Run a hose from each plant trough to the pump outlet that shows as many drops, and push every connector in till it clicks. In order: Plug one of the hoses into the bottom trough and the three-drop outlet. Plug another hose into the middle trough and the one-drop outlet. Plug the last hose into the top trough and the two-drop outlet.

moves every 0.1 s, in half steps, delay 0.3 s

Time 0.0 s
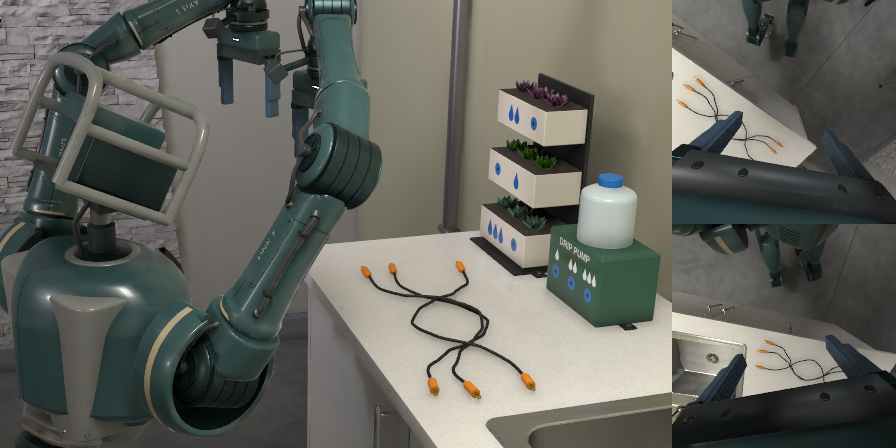C519 R499604617499600500434499575110e501585551 L465599679500600500434500575110e402580659

hold
B501501499
B504505495
B509510489
B513515484
B517519480
B521523475
B525527471
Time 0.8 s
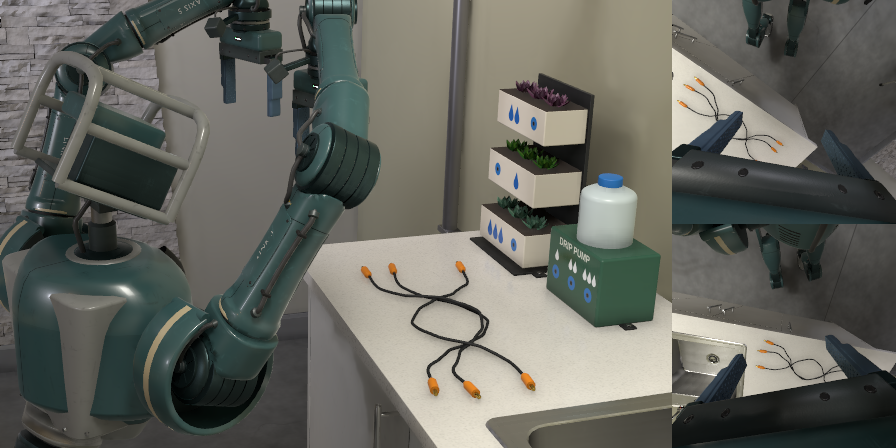C519 R499604618499600500435499576110e500585553 L466598680500600501435500576110e403580662

B528530467
B530532465
B532534462
B533536461
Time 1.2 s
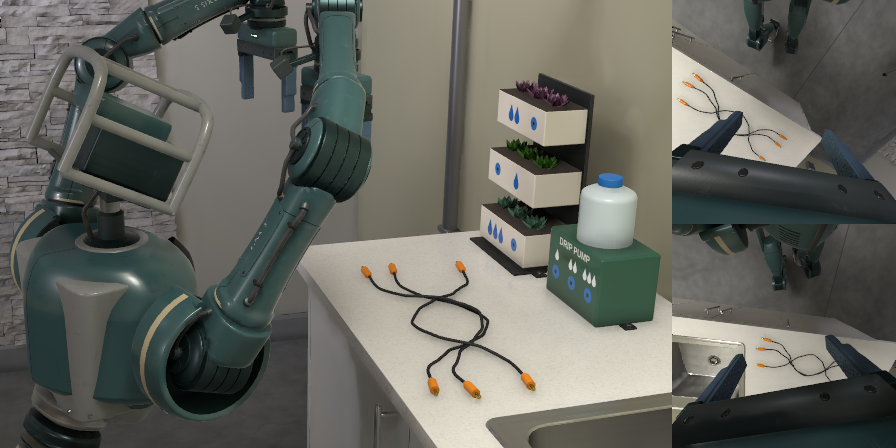C519 R501604625499600500440499580110e498585559 L473598689500600501441500581110e409580675

B534537460
B534536460
B534535460
B533535461
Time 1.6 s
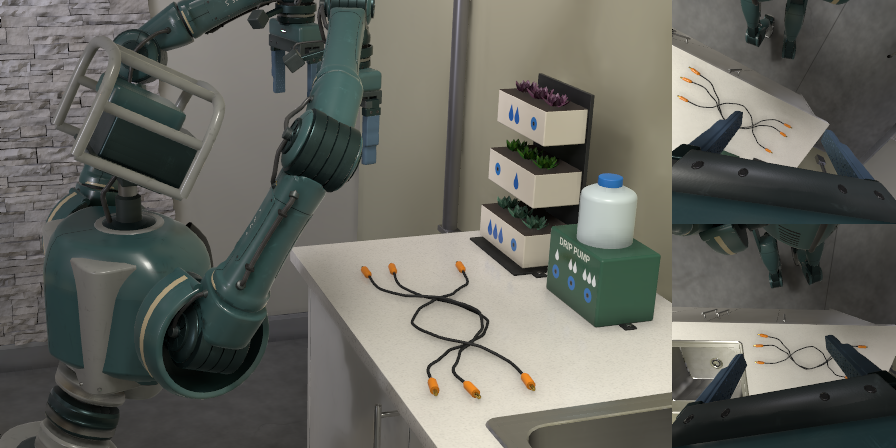C519 R506604635499600500450499586110e496585570 L485598702500600500450500587110e420580695

B531533464
B529531466
B526528469
B522524473
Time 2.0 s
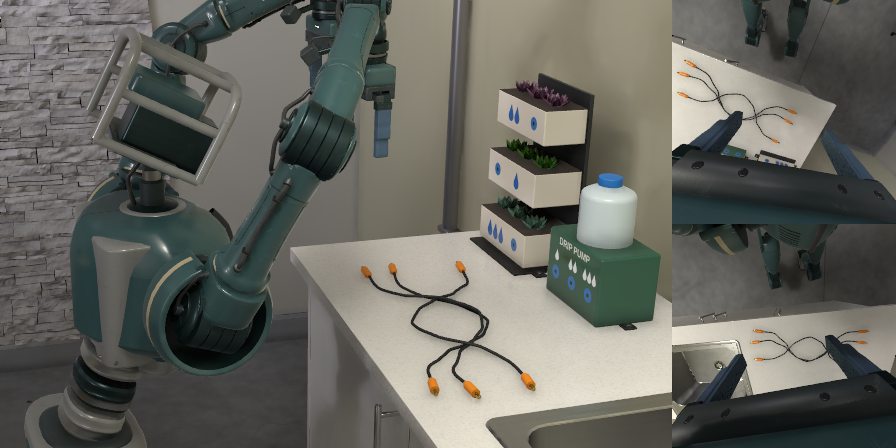C519 R512604645499600500460499592110e494585582 L500599714500600500461500592110e434580715

B518520478
B515516483
B511512487
B506507492
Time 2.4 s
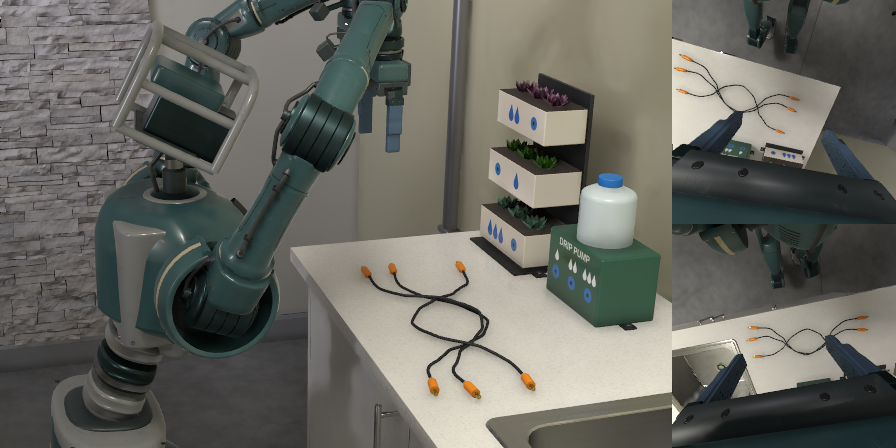C519 R518604653499600500469499595110e494585591 L512599723500600500470500595110e447580730

hold
hold
hold
hold
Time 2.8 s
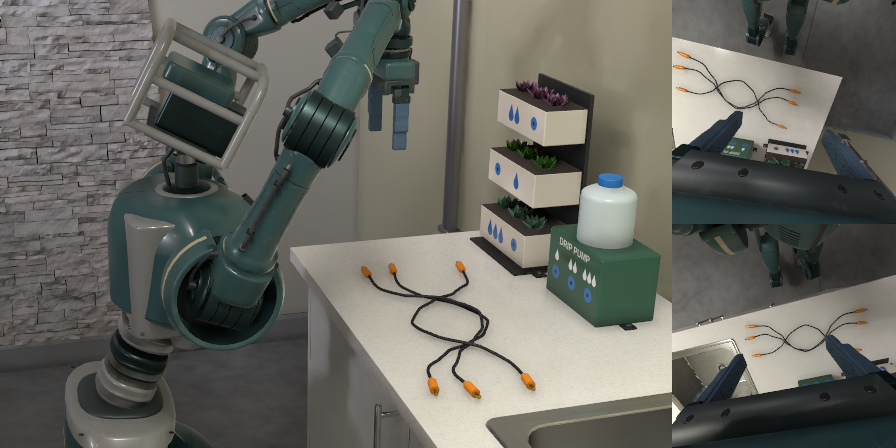C519 R521604656499600500473500596110e495585595 L518599726500600500474500596110e453580735

R513522487500510498460 L510526505500492498460e495502520
R526548472502520494460 L521552511502482494460e493506541
R541572459503530490460 L533578516503474492460e496512554
R551586453501538488460 L539594519505466490460e504518562
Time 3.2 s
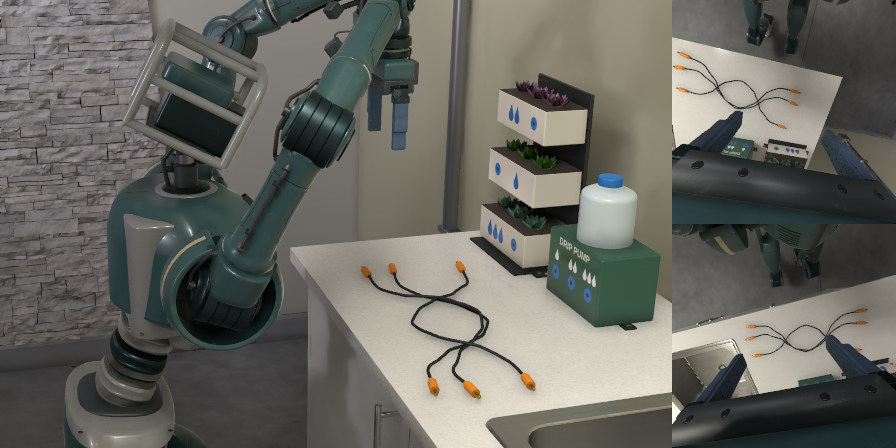C519 R521604655499600500473499596110e494585595 L518599726500600500474500596110e452580735

R559596446501546486460e518542435 L546608523507460488460e514528565
R565602446499550484460e532554438 L552612527507458486460e528536564
R571606445499554482464e533554448 L556614526509454485466e542542557
R571604449497556482500e536552462 L558614528511452487500e553548549
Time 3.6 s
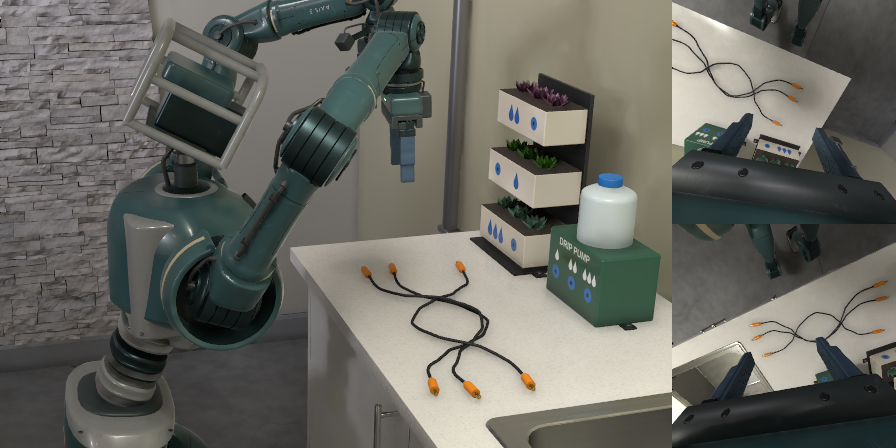C519 R529618647506600501494500600081e495589584 L524614729505600503456499590079e452582746

R571602451493558482500e533542478 L560614530513450487500e562554536
R575602455491562483500e538538494 L564612532515448487500e569554520
R578600461489564483500e543532511 L564606532517444489500e572548497
R576596467487566483500 L566602532519442489500e577552481
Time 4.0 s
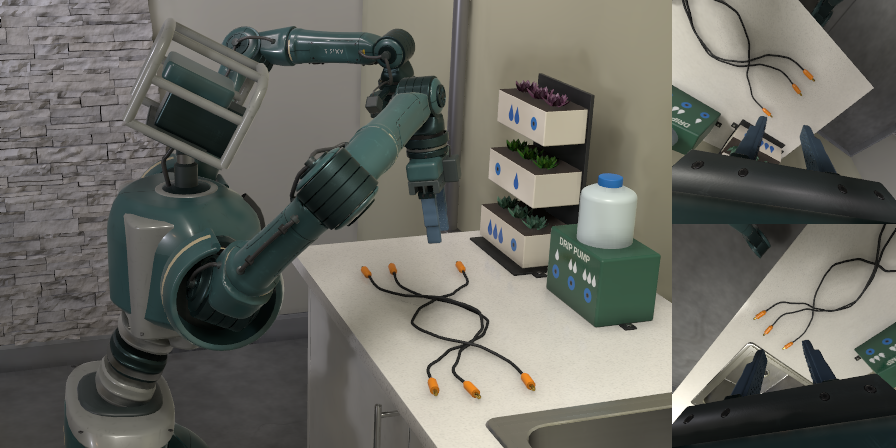C519 R543641636517598494533500594045e502601573 L535638734513598514430499571043e460591758

R575588475485566485500e553522551 L566594530519444491500e582560473
R573578485485566487500e562530562 L564584530520444493500e584566463
R568568492483562491500 L562570528520448497500e579566451
R558556498484554493500 L554556523518454499500e571572449
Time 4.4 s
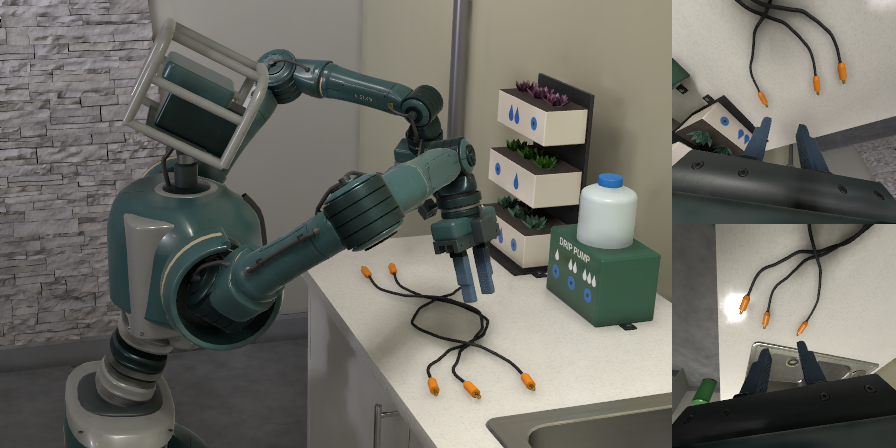C519 R559662627522595476573500569036e511607575 L549661741512594531407499538036e476602759

R542538503488542495500 L541540515514464499500
R528524506492532497500 L529526512510474499500
R514510503 L514510507506486498500
R504504502498504498500
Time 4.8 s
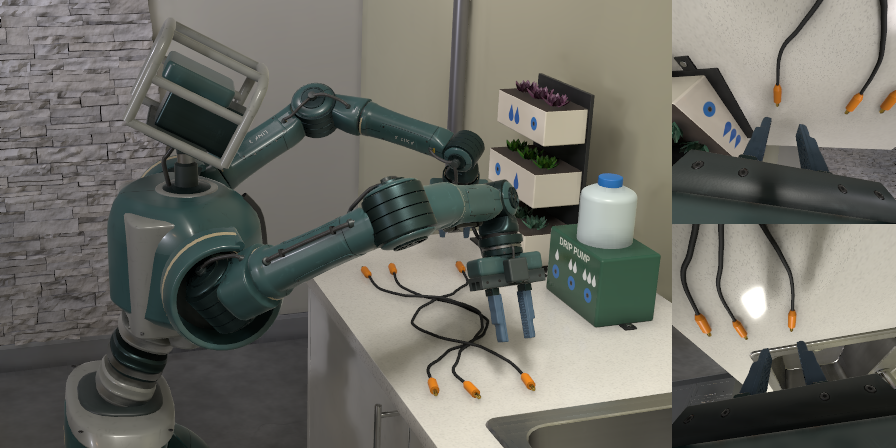C519 R574677625513589456595501530036e523613590 L562677747499589546400499500036e493617749

L500498500
R500500500500500500500
hold
hold
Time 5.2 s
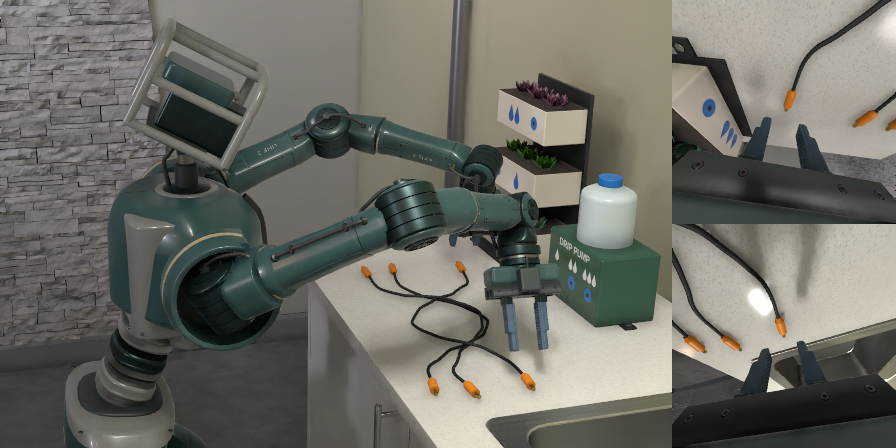C519 R578681626508587451599500516036e527615597 L566681749494587550401500487036e498623744

R500514498 L498516500
R502530494e509522491 L498532500
R502540494500502500500e513532487 L498542500
R502542496e513530491 L498542500500502502500
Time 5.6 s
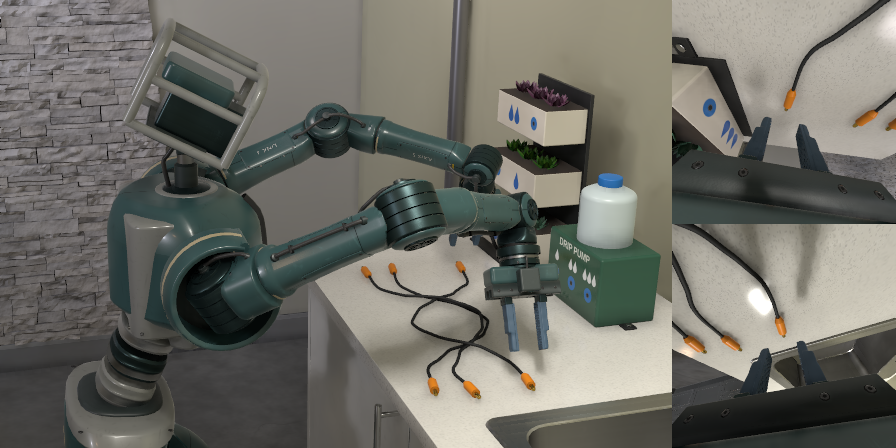C519 R578681626508587451599500515036e527615597 L566681748494587550401500488036e498623744

R500538498 L498538500e507522510
R500532500 L500532500e505526512
R500522500 L500526500e503522510
R500516500 L500516500
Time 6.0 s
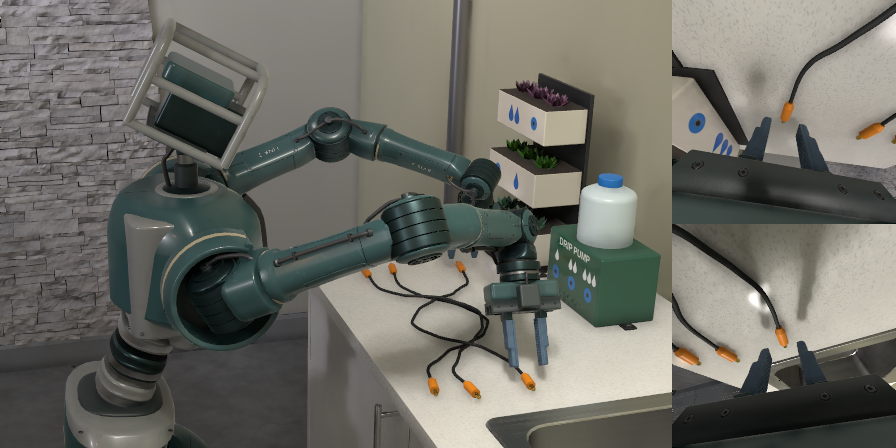C519 R578688624507587450599500515036e529621595 L565688748494586550401500489036e499626745

L500508500
L500502500
hold
R500500500500500500464 L500500500500500500464
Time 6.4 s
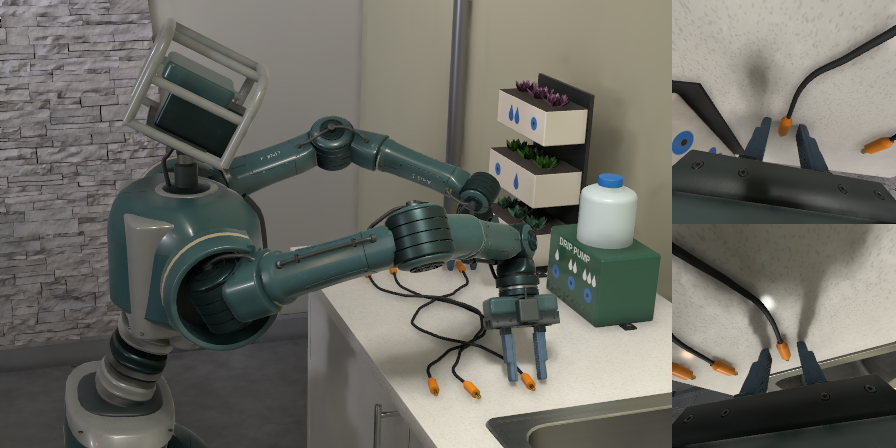C519 R578694624507587450599500515036e530623595 L565694748494586550401500489036e500630747

hold
L500500500
hold
hold
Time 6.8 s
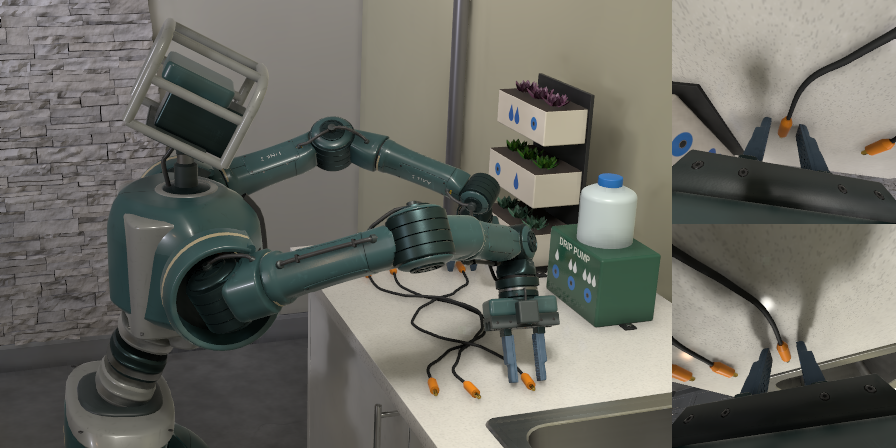C519 R578694624507587450599500515030e530623595 L565694748494586550401500489035e500630747

hold
hold
hold
R500484502500494500500 L500484500500504500500
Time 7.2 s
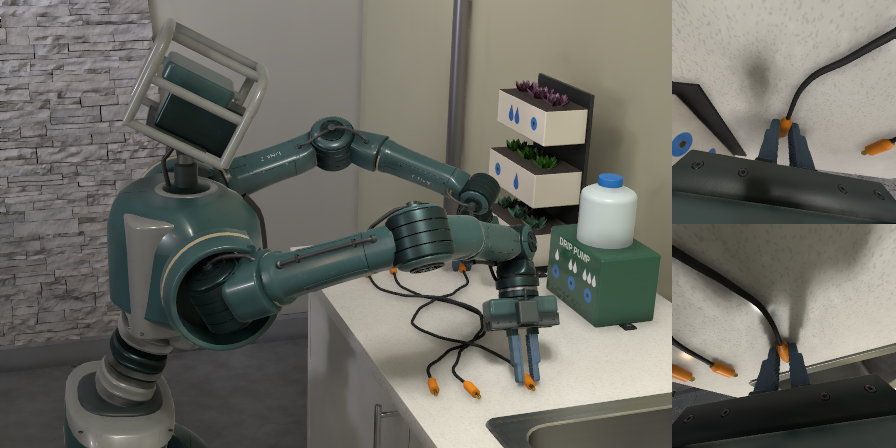C519 R578694624507587450599500515013e530623595 L565694749494586550401500489014e500630747

R500468504500484500500 L498468500500512500500
R503462508500468500500 L500462502500526500500
R507466514500454500500 L502466504500538500500
R516466525500444500500 L505468508500546500500
R518464535500438500500 L505468510498550500500
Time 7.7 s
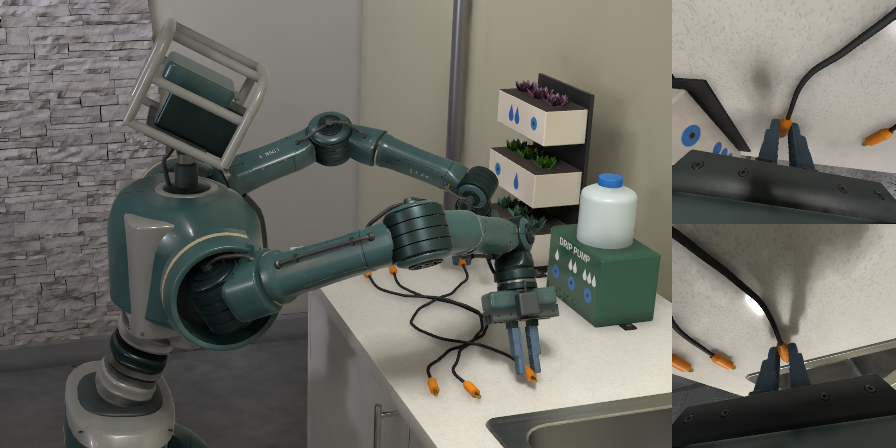C519 R578690625512587451597500523013e529622594 L565690749497586550400500495013e499628748

R521466549500436500500 L505472512498552500500
R526470558500436500500 L503476514500552500500
R533474570500436500500e499490516 L505480520500552500500
R535476580500436498500 L507486522500552500500
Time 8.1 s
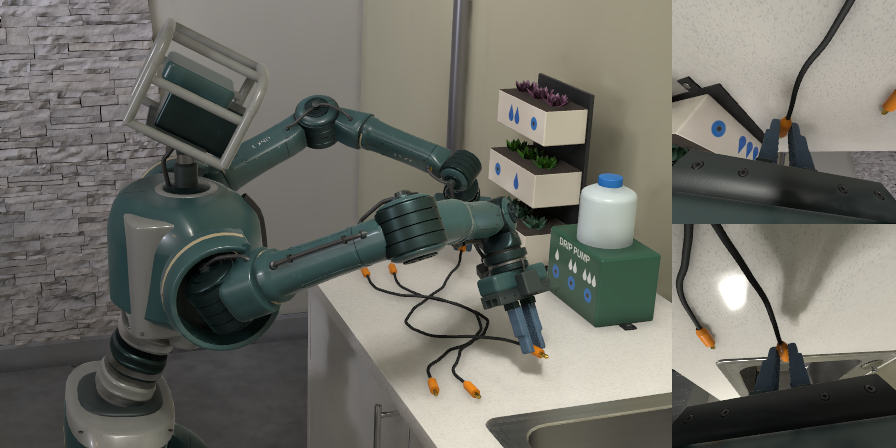C519 R581682631530587461579500561013e526618591 L566683750515587547404500530013e493622755

R540482588500436498500 L510492523500552500500e463498546
R544490591500436500500 L512496523500554500500e465504544
R546494591500436500500 L516502525500552500500e469512542
R546500585500436498500 L520506525500552500500
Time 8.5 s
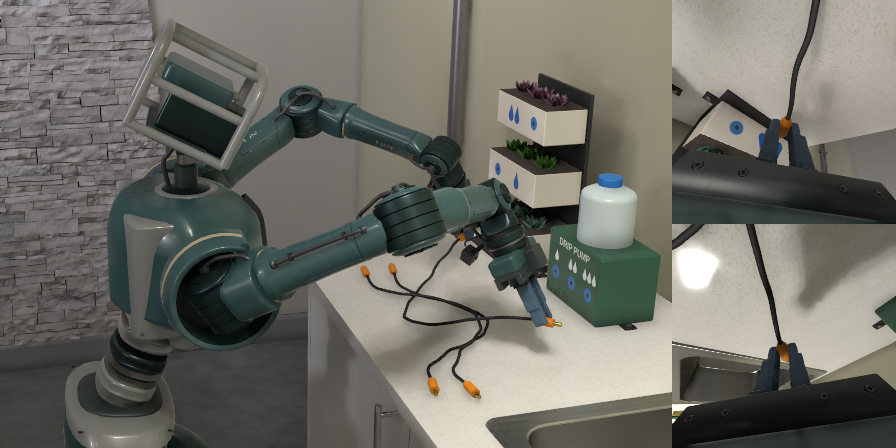C519 R588677646545587479543500590013e526616593 L567679754532587539423500564013e485619765

R545504571500442498500 L525510520500548500500
R542508553500450500500 L527512516500540500500
R536508536500462500500 L527512512500530498500
R527508520500474498500 L523510509500520498500
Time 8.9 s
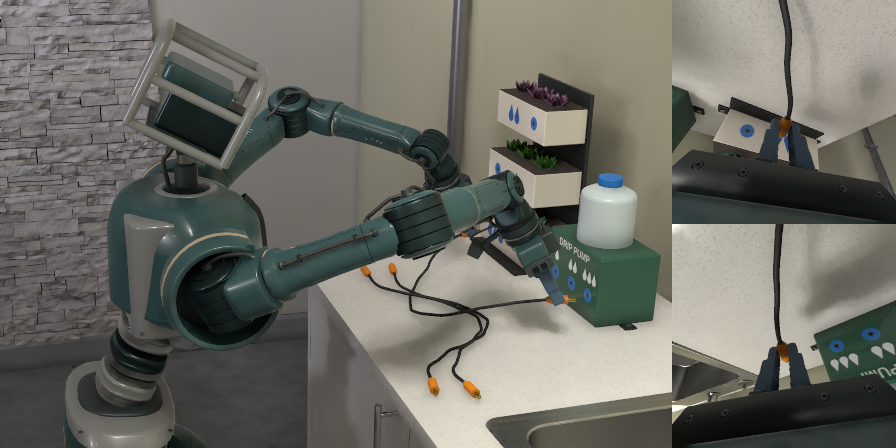C519 R598676665550587501497500600013e530620601 L571680759544587524453500588013e479621774

R515504511 L514504505500510500500
R504502504500496500500 L504502500500504500500
L500500500
R500500498
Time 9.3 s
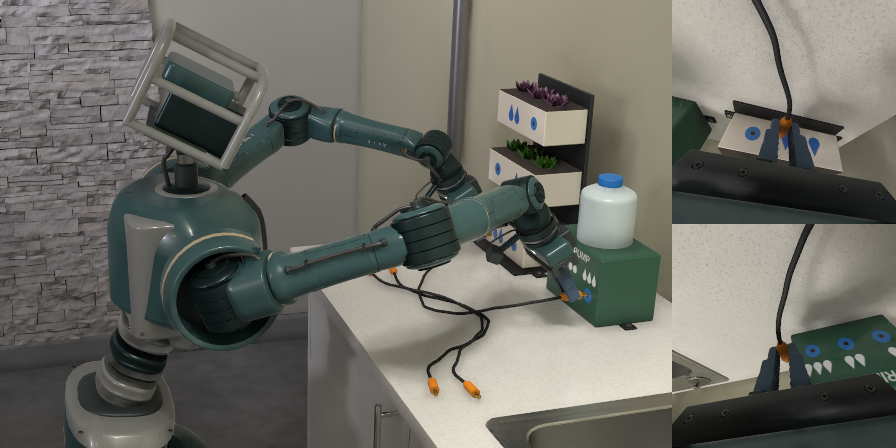C519 R605678672548587513473500596013e533626605 L576682762548586514471500596013e479627777

hold
hold
hold
hold
hold
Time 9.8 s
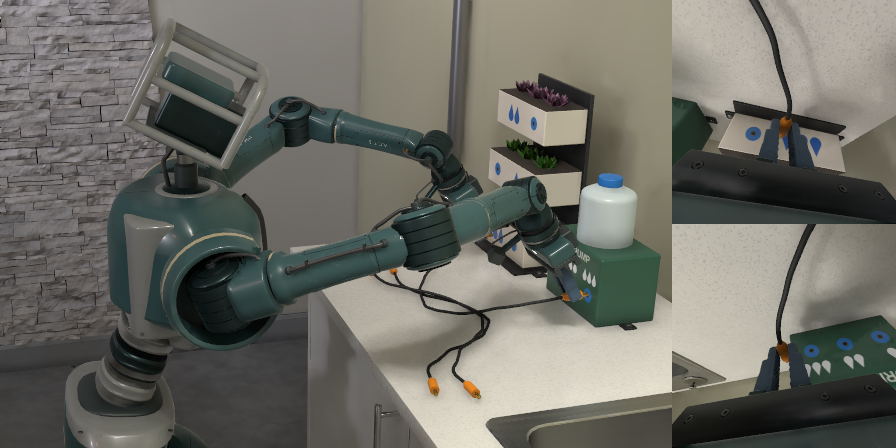C519 R605678672548587514472500596013e533627605 L576682762548586514472500596013e479627777

R499506512 L505502488
R498514526 L512504473
R497522540 L520508465
R499526544 L524510462
R504520538 L524510468
R508514530 L523506478
R511508519 L521502491
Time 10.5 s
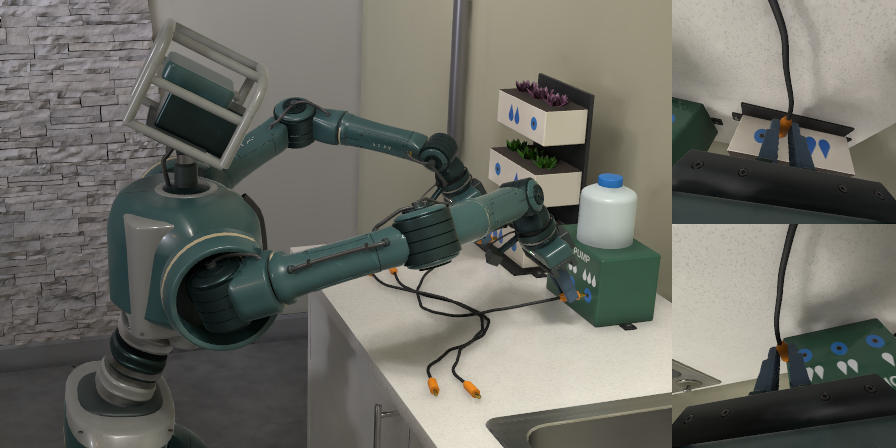C519 R605681677548587514472500596013e534628610 L579683757548586514472500596013e482627774

R515504513 L520500499
R518502507 L518500503
R518500505 L518500503
R518498503 L516500505
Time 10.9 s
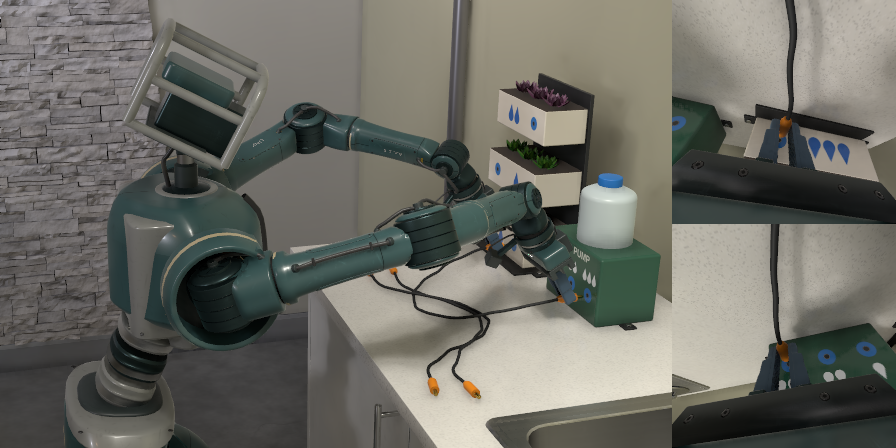C519 R606684684548587513472500596013e535631617 L584685752548586514472500596013e487629769

R518500505 L518502505
R516502505502500498500 L516502505
hold
hold
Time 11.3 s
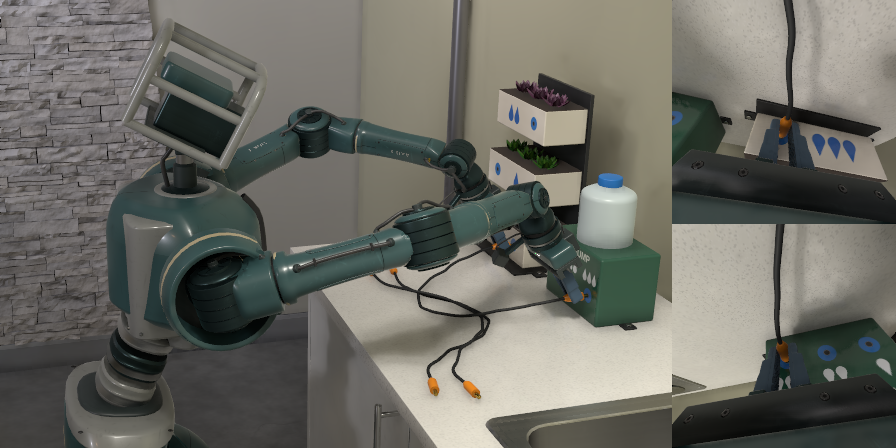C519 R609684685547587513472500596013e535633621 L587684753548587514471500596013e489630767

hold
R512502503 L510502503
R516502503502498496500 L514502503500502496500
R522502505 L520502507
R528502506502500494500 L527502508502500494500
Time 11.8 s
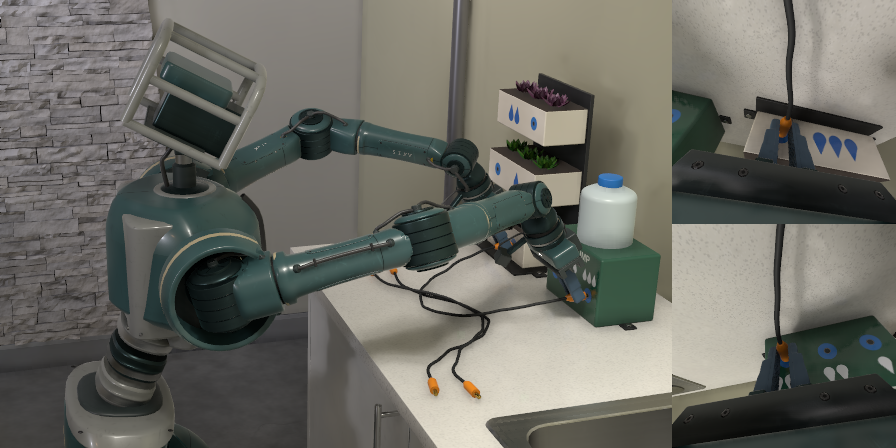C519 R610684685547587513472500596013e535633622 L588684753547587514471500596013e490631766

R535504508 L531502510
R541504509503500492500 L537504512501500492500
R545504509 L541504513
R547504509 L543504515501502490500
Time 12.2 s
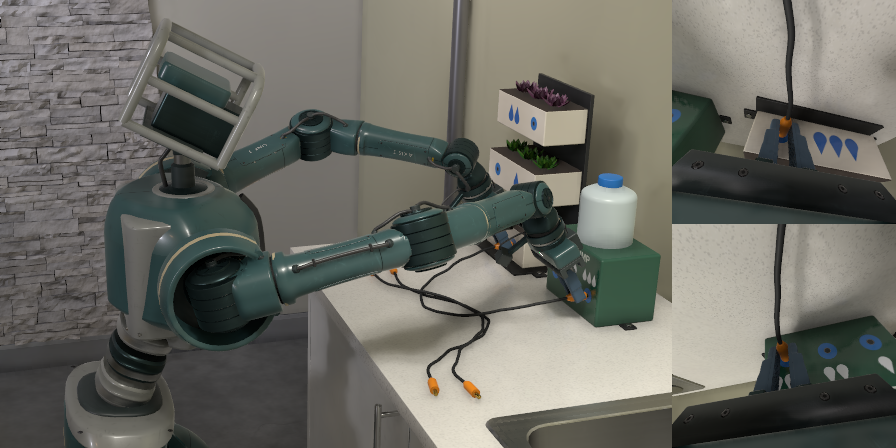C519 R611684685547587513472500596013e535634623 L588684753547587514472500596013e491631765

R541504507503500490500 L537504514
hold
hold
R526504504 L525504508
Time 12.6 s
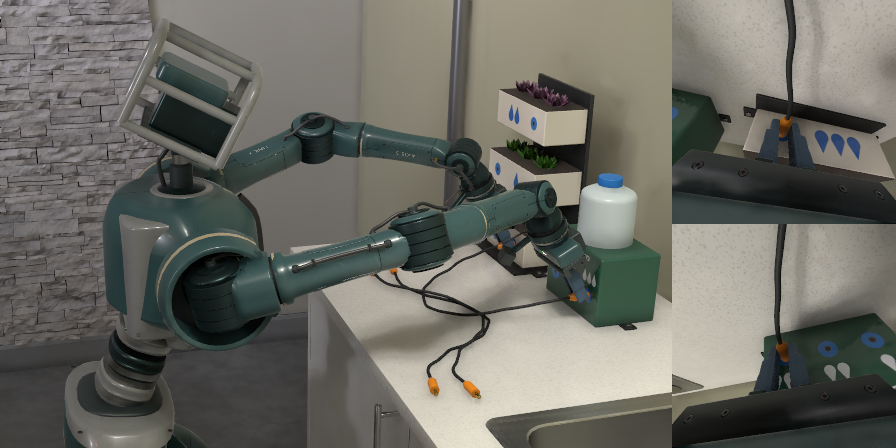C519 R612684685546588513472500596013e535636626 L589684754547587514472500596013e492633764

R512502501503500492500 L512502503501500492500
R504502500502500496500 L504502502500500496500
R498502500502500498513 L500502498500498500513
R498502500500500500500 L500502498
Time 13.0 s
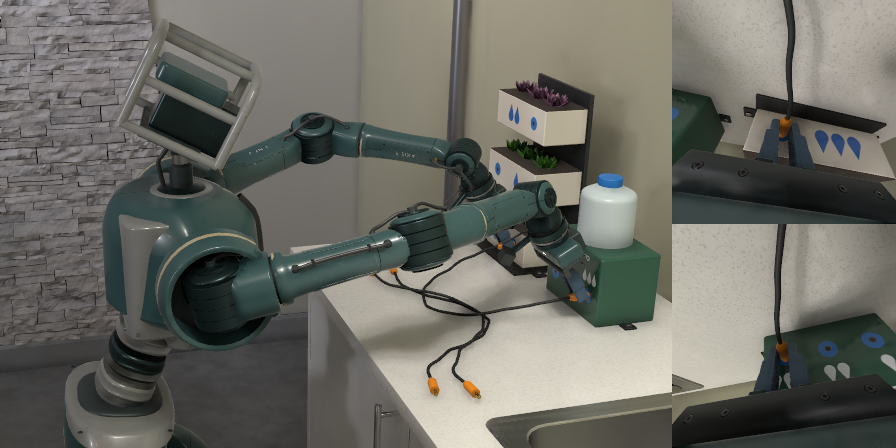C519 R612684685547587513472501596013e535635625 L589684754547587514472500596013e492632765

hold
hold
R496496498502500498510 L496496500500500498510
R481482491 L482482495e483478511
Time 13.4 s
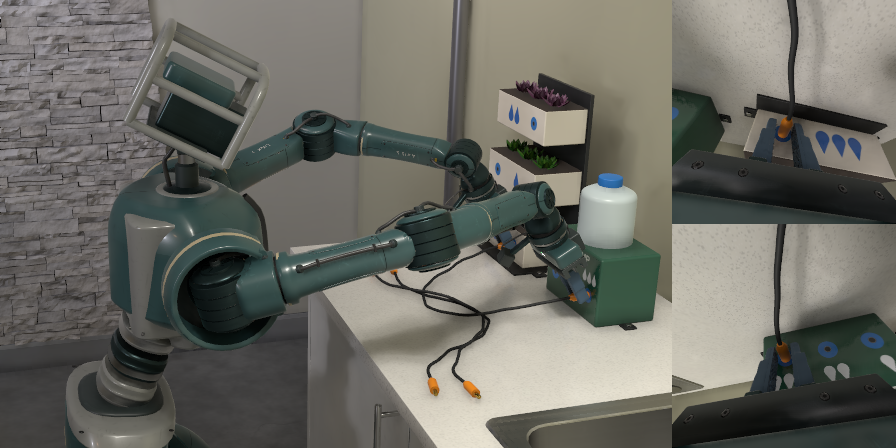C519 R612684685547587513472500596024e535634622 L589685754547587514472500596026e491631766

R465466482500502500500 L463466490500498500500
R456462471500520498500 L449460491500478500500
R453470461502538496500e482446467 L443468494500456500500
R448478445502552494500e478444467 L437476492502442498500
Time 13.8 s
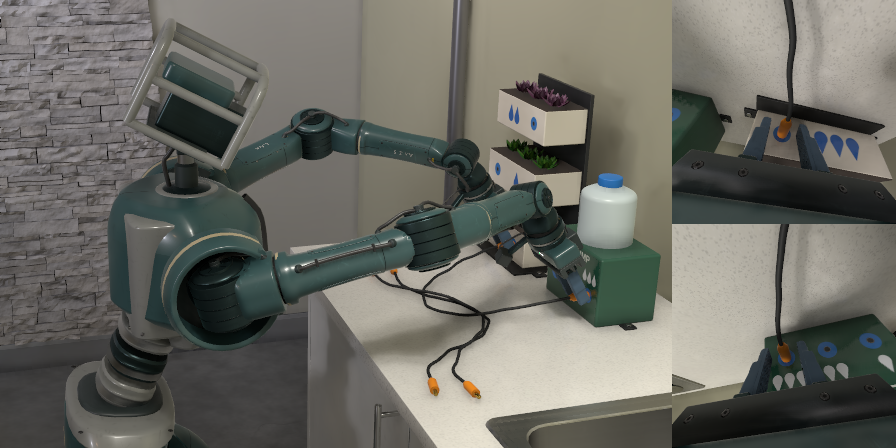C519 R610683685548587514472500596036e535632620 L587684753548587514472500596036e489629767

R441478430500558494500 L425478489502436498500
R430482414500562494500 L413480488502432498500
R424486403497562492500 L405484486502430500500
R421490395497560492500 L399492485502432500500
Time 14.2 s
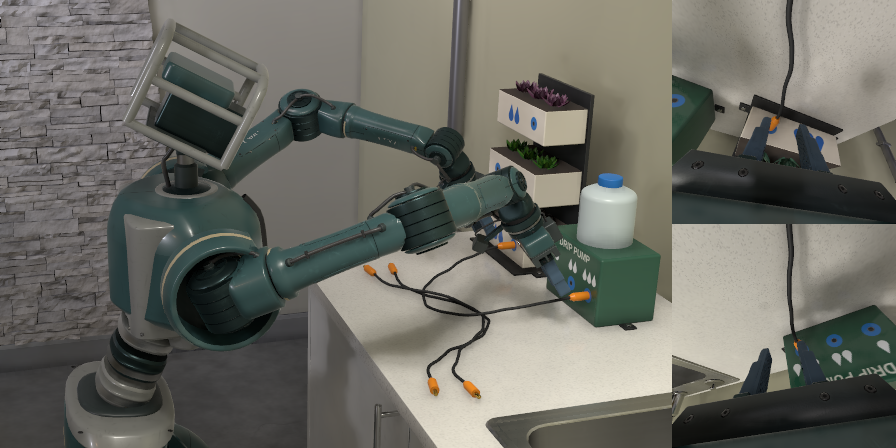C519 R600676676553585502496500600036e531621612 L576676751543586527447500585036e484620767

R419496389498558494500 L397494483502436500500e485464483
R417502387496558496500 L397500481502438500500
R417506387496558496500e473478450 L397504481502438502500
R419512389494558496500e473484454 L399512481502436502500
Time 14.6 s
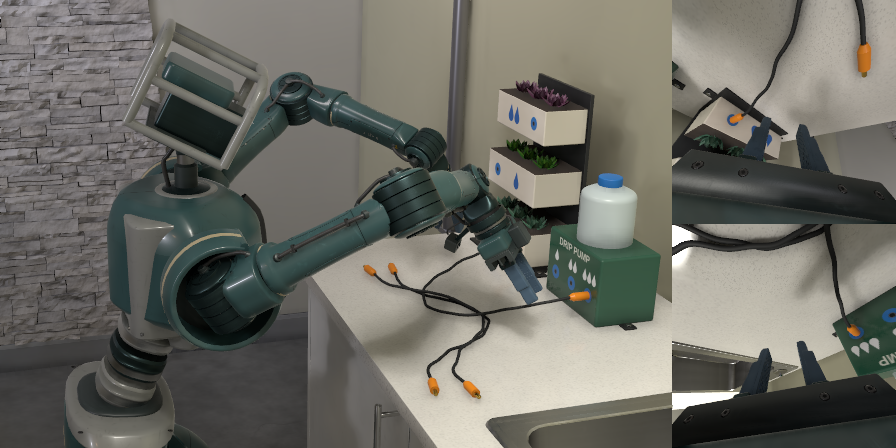C519 R586673659554582480534500594036e526612602 L559673749529585544416500554036e481612765

R423516393494560496500 L403516480502434502500
R436522410494556496500 L419522483502438502500
R452524435494550498500 L441524486500444502500
R467526460494540500500 L463526490500456502500
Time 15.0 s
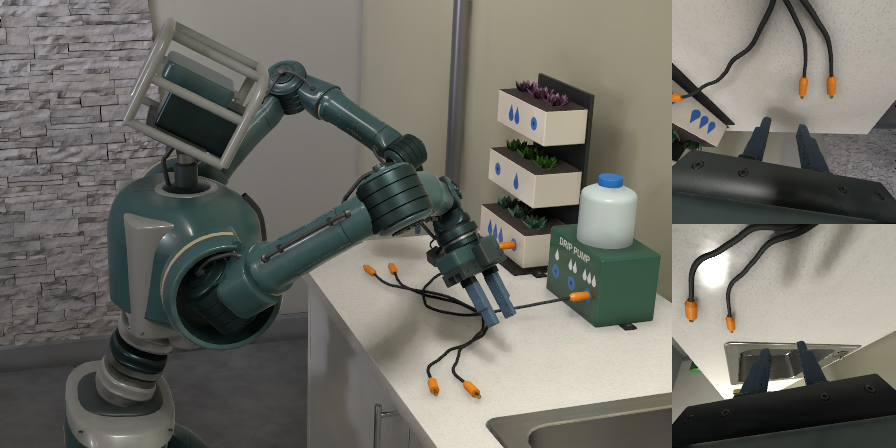C519 R566673633543578455573499568036e520608590 L534674744504584555400501506036e478606762

R483522479496528500500 L480524495500470502500
R493514490498514500500 L492514497500486500500
hold
hold
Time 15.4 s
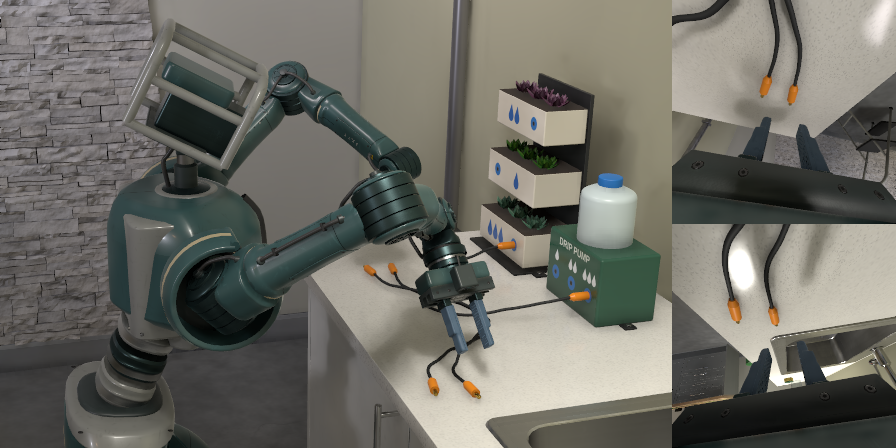C519 R555678618526575439592500538036e519609586 L520678742481583553406500466036e479607761

L500500500
R500502502 L500504502
R500516502 L500516502e504502498
R502530502 L500532502e510508497
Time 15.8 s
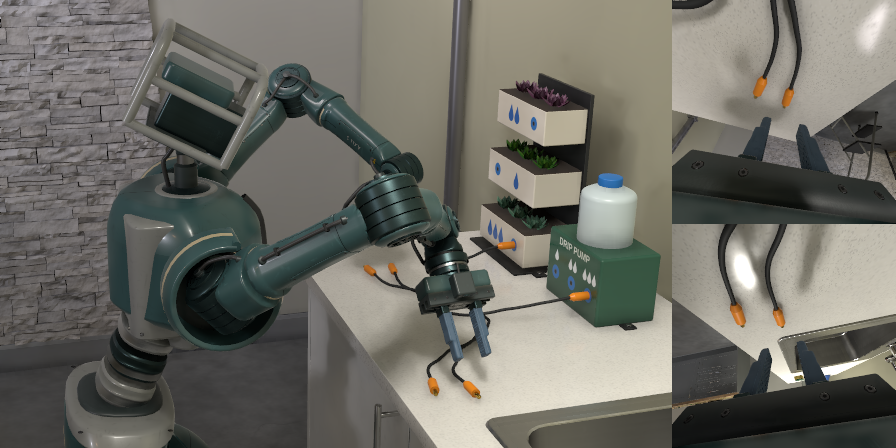C519 R554680617522574437595500532036e520610586 L519680741478583551408500460036e480608761

R502540500 L500542502500502502500e514514499
R502542500 L500544502
R500538500 L500538502
R500532500 L500530500
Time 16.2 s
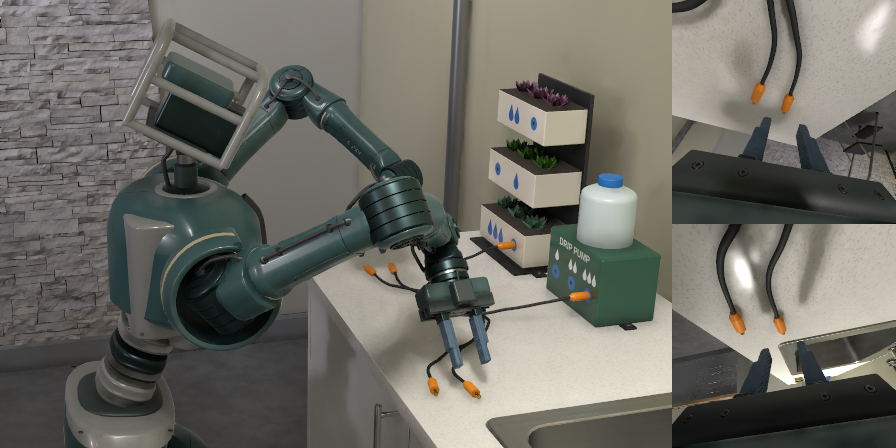C519 R555684617522574437595500532036e521611587 L519685742478583551408500461036e481608760

R500524502 L500524500
R500516500 L500518500
R500508500
L500502500
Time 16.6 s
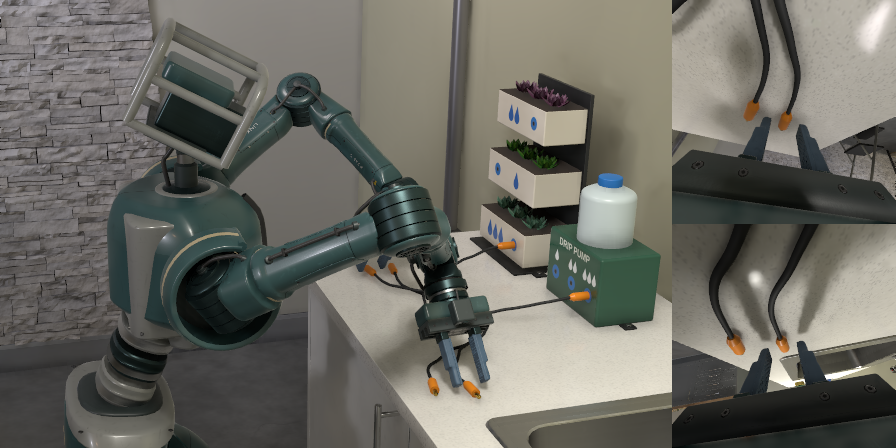C519 R555692617522574437595500532036e524615589 L519692742478583552408499461036e484612760

hold
R500500500500502500464 L500500500500500500464
hold
hold
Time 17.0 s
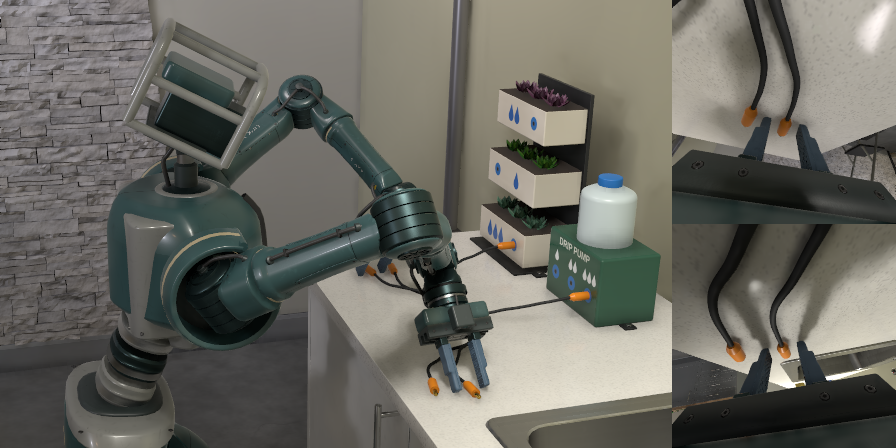C519 R555693617522574437595500532036e525616589 L519694742478583552408500461036e485613760

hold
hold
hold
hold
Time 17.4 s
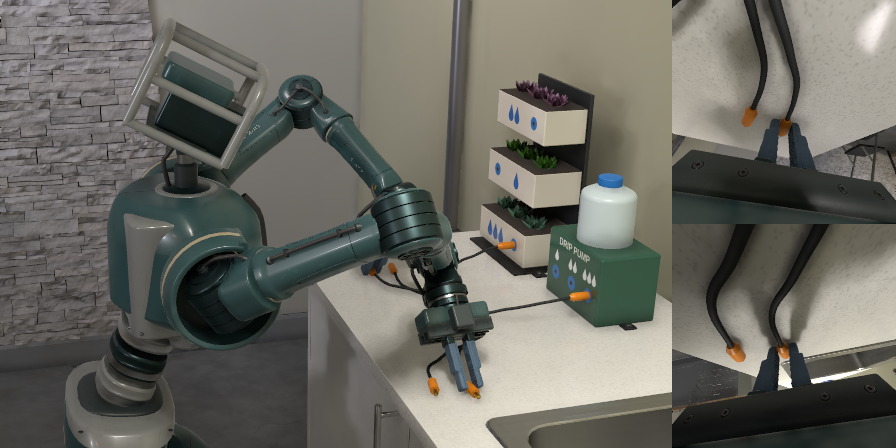C519 R555693617521574436595500532014e525616589 L519694742478583552408500461014e485613760

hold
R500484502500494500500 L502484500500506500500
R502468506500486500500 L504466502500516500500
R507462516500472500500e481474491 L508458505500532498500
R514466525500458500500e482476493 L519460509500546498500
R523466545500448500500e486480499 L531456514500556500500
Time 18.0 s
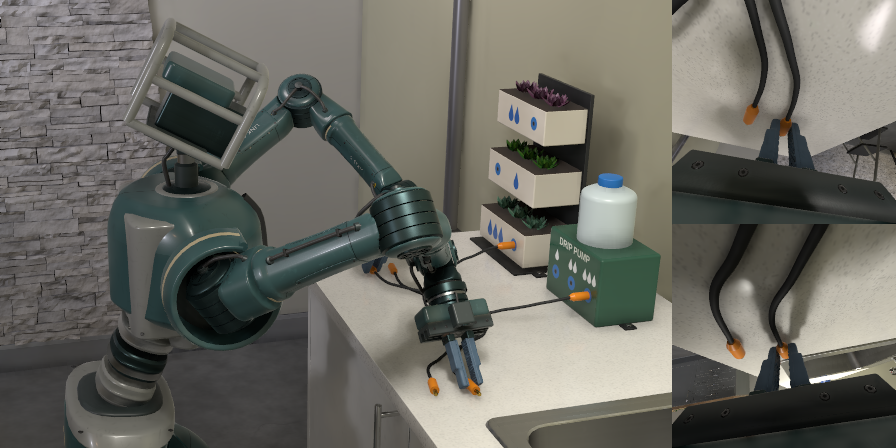C519 R555691618523574437594500535013e524616589 L520692742480583552407499465013e484613760

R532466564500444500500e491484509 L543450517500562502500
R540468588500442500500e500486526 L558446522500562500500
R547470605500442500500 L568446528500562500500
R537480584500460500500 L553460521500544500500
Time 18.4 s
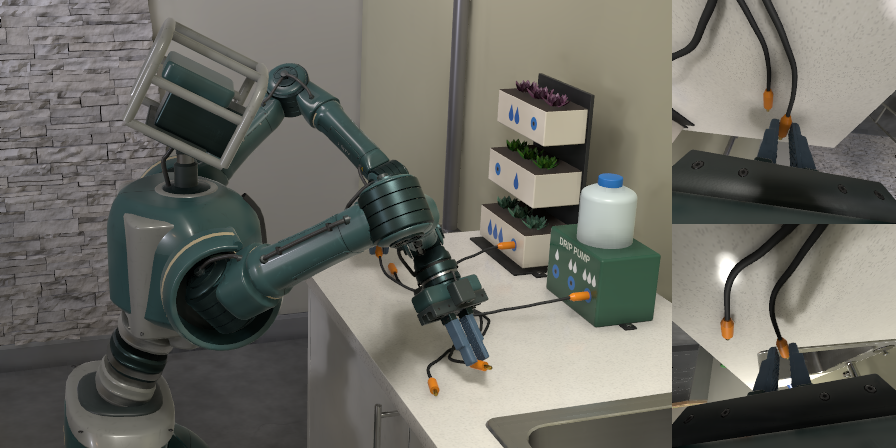C519 R559684625542575448578500562012e521611587 L525682744500583556400500499015e479608763

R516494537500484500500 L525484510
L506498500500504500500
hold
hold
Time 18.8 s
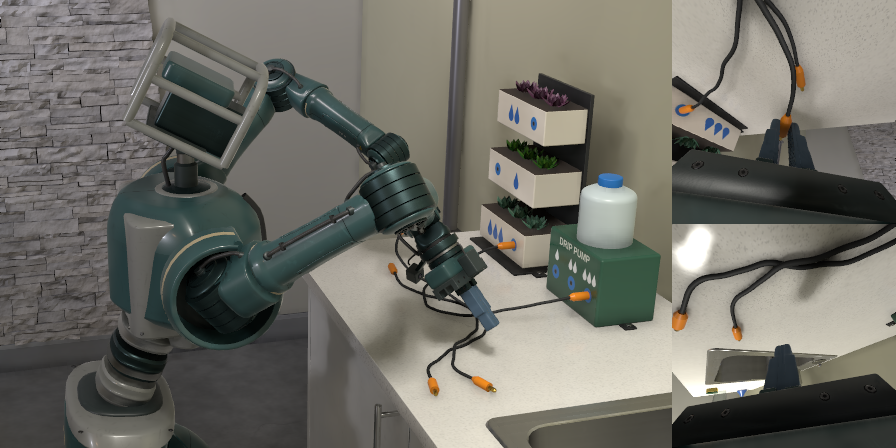C519 R567679643556575464553501585000e522609594 L536673749519583552406500535013e472607768

R483500491500504500536 L500500500
R469500478500508500500
R465500460500522500500
R472502446500536500500
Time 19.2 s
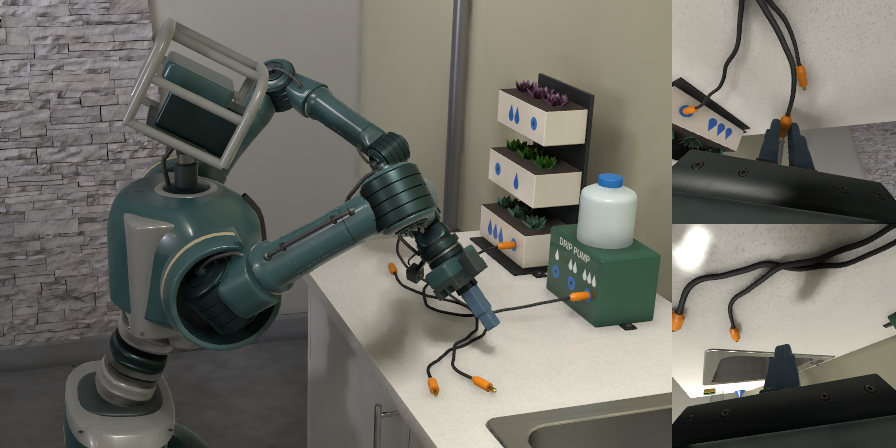C519 R566679642556575464553500585000e522609594 L536673749520583552407500536013e472607769

R484504437500540500500
R492504432500538500500
R500504440500530500500
R503502456500520500500
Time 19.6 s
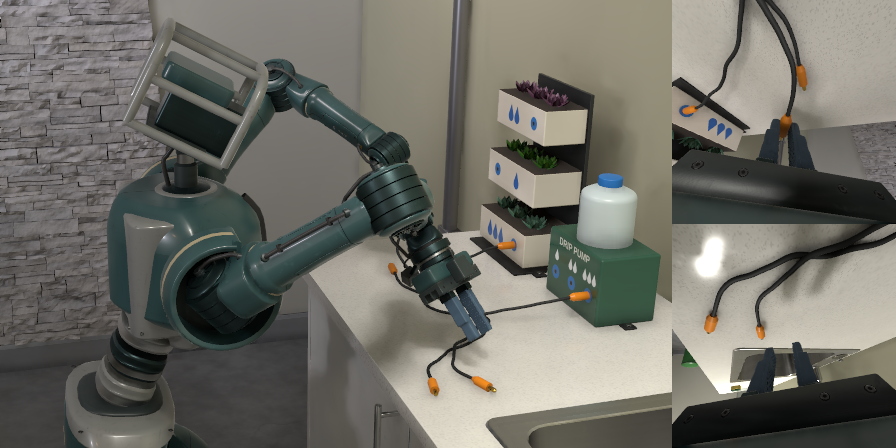C519 R560679635551574456565500576024e520608591 L536673748519583552407500536013e472607769

R502502476500512500500
hold
R500500500
hold
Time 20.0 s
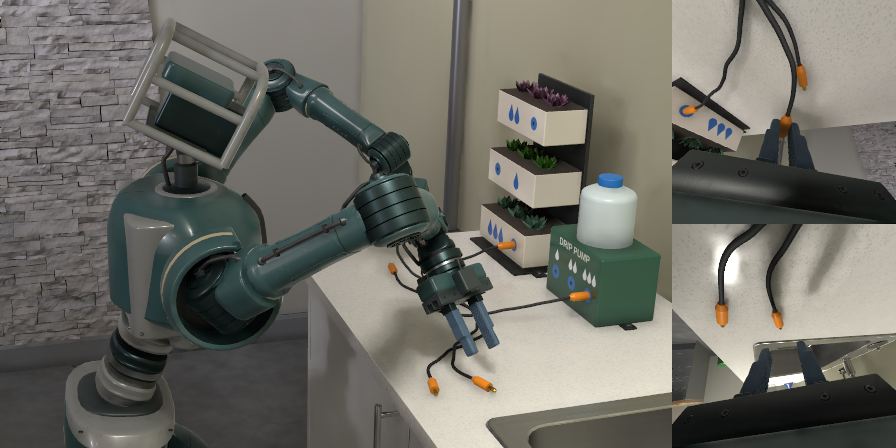C519 R560680622539575446581500559036e519610585 L536673748519583552407500536013e472607769

R500502500
R502516500
R502532500e509506511
R500542500e513510513
R500542500e518526505
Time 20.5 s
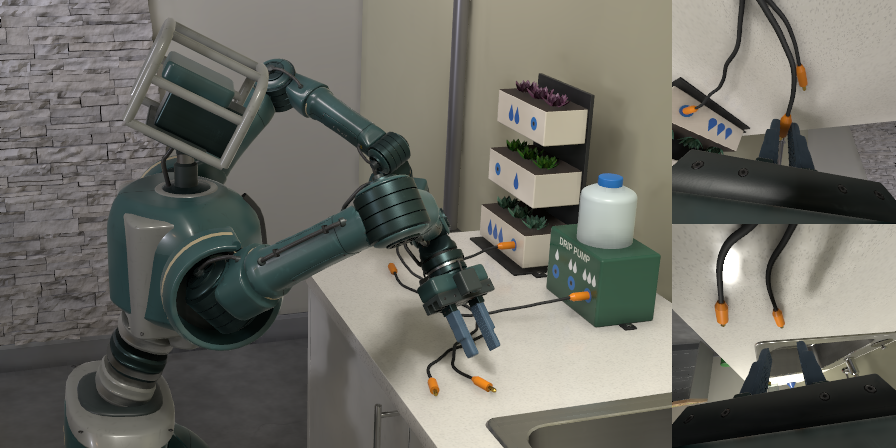C519 R560680622539575446582500558036e519610585 L536673748519583552407500536013e472607769

R500538500e522538497
R500532500e516530499
R500524500e510516503
R500516500e506510504
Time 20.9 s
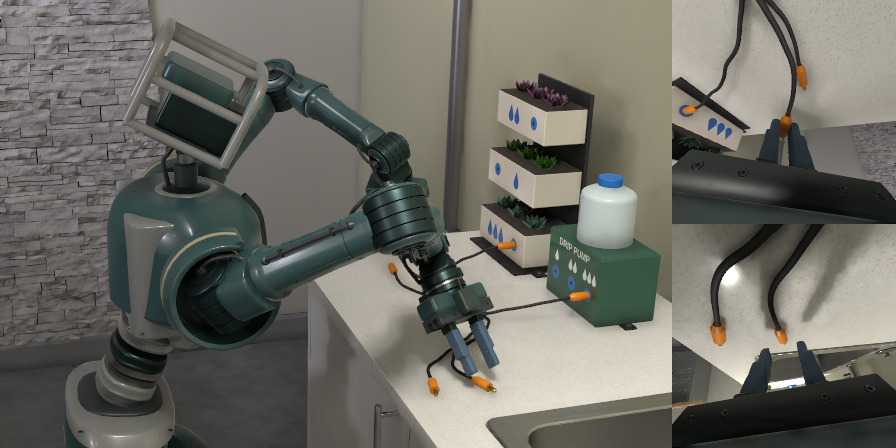C519 R560689622539574445582500558036e522613587 L536673748519583552407500536013e472607769

R500508500
hold
R500500500500500500464
hold
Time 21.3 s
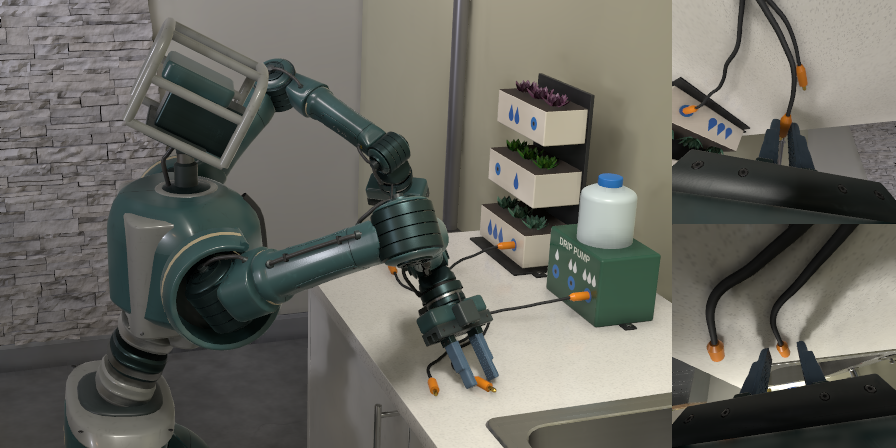C519 R560693622539574445582500558036e525618586 L536673748519583552407500536013e472607769

hold
hold
hold
hold
